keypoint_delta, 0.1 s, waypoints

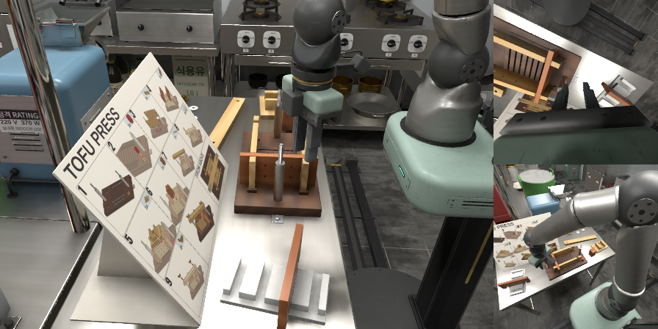R 107 369 611, 0 100 -1, 44 -1 -90, 28. Camera 522, 1 55 84, 100 -1 0

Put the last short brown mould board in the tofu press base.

R500501430490499493512499509
